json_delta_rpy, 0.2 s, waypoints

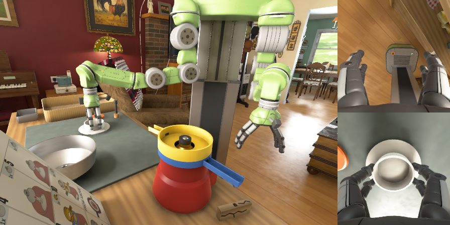R 241 -612 43, 0 0 -100, 79 62 0, 78, tips 19 -48 147, 18 46 147, -18 47 147, -18 -48 147. L 368 122 73, 0 0 -100, 0 -100 0, 126, tips 18 74 147, 18 -74 147, -18 -74 147, -18 74 147. Base. Camera 970 -150 395, -93 -11 -34, -13 99 4

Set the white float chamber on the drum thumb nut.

{"right": {"position": {"x": 5.8, "y": 0.9, "z": 11.9}, "rotation": {"roll": 0.1, "pitch": 0.1, "yaw": 0.1}, "grip": 0.50, "thumb": {"thumb_x": -0.3, "thumb_y": 14.1, "thumb_z": -0.9}, "index": {"index_x": 0.0, "index_y": -24.9, "index_z": -3.0}, "middle": {"middle_x": 0.0, "middle_y": -23.6, "middle_z": -2.3}, "ring": {"ring_x": 0.0, "ring_y": 26.4, "ring_z": -3.1}}, "left": {"position": {"x": 0.2, "y": -0.1, "z": 0.0}}}
